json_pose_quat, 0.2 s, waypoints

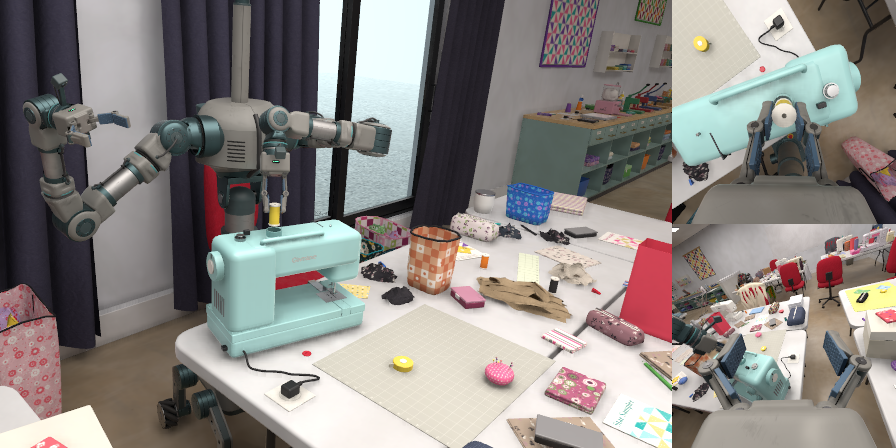R 357 -477 550, 89 45 -7, 42 -87 -27, 96. L 437 -112 362, 36 -16 -92, -39 -92 1, 27. Base. Camera 1610 -759 793, -77 55 -33, 56 83 7
{"right": {"position": [0.357, -0.477, 0.550], "rotation": [0.246, -0.728, -0.073, -0.635], "gripper": 0.096}, "left": {"position": [0.437, -0.112, 0.362], "rotation": [0.045, 0.959, -0.195, 0.199], "gripper": 0.027}, "base": [0.000, 0.000, 0.000]}

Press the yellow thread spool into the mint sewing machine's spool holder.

{"right": {"rotation": [0.246, -0.728, -0.074, -0.635]}, "left": {"position": [0.438, -0.113, 0.353], "rotation": [0.046, 0.959, -0.195, 0.200], "gripper": 0.000}}
